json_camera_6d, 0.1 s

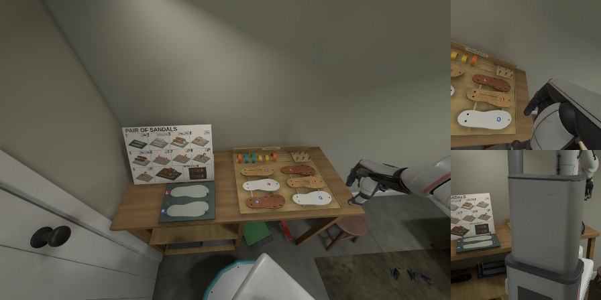R 464 151 552, 0 72 70, 42 -63 65, 38, tips 22 24 177, 22 106 178, 8 61 105, -14 57 94, -30 55 85. Base. Head 43 46. Camera 1503, 0 -69 -72
{"arm": {"position": [0.464, 0.151, 0.552], "rotation": [-0.907, -0.292, 0.304, 0.421, -0.633, 0.649], "gripper": 0.038, "thumb": [0.022, 0.024, 0.177], "index": [0.022, 0.106, 0.178], "middle": [0.008, 0.061, 0.105], "ring": [-0.014, 0.057, 0.094], "little": [-0.030, 0.055, 0.085]}, "base": [0.000, 0.000, 0.000], "head": [0.750, 0.804]}

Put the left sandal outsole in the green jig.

{"arm": {"position": [0.422, 0.130, 0.579], "rotation": [-0.937, -0.247, 0.245, 0.348, -0.658, 0.668], "gripper": 0.023, "thumb": [0.022, 0.031, 0.176], "index": [0.023, 0.097, 0.177], "middle": [0.008, 0.062, 0.104], "ring": [-0.014, 0.057, 0.093], "little": [-0.030, 0.056, 0.083]}, "base": [0.000, 0.000, 0.000], "head": [0.749, 0.804]}
